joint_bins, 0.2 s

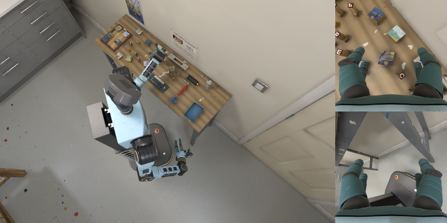R joints -20 12 5 72 85 -62 27, 301 -175 691, 33 78 -54, 36 -63 -69, 112, tips 19 -66 131, 19 66 131, -19 66 131, -19 -66 131. L joints -3 3 31 112 -26 -85 139, 354 548 908, 8 62 -78, 99 -13 0, 110, tips 19 63 131, 19 -63 131, -19 -63 131, -19 63 131. Torso joints 785. Base. Camera 185 -414 2324, 6 32 -95, 95 -32 -5

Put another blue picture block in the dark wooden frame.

128 128 128 128 128 128 128 255 128 128 128 128 128 128 128 128 128 128 128 128 128 128 128 128 128 128 128 251 128 128 128 128 128 128 128 128 128 128 128 128 128 150 90 128
